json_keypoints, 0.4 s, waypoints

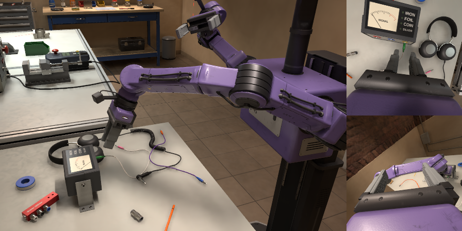R 378 -61 447, 61 79 -7, 74 -60 -32, 94. L 663 -8 128, 44 4 -90, 10 -100 0, 30. Base. Camera 692 800 610, -25 -86 -45, -96 27 2
{"right": {"points": [304.7, -156.1, 455.6, 335.7, -27.3, 465.3, 419.5, -95.2, 428.3]}, "left": {"points": [610.5, -12.5, 235.2, 665.9, -32.5, 127.7, 661.0, 17.3, 127.6]}, "base": [0.0, 0.0, 0.000]}

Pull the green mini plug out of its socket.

{"right": {"points": [305.0, -156.8, 455.5, 336.1, -28.0, 465.1, 419.9, -95.8, 428.1]}, "left": {"points": [633.1, -9.9, 187.6, 687.8, -27.6, 79.7, 683.2, 19.1, 79.9]}}
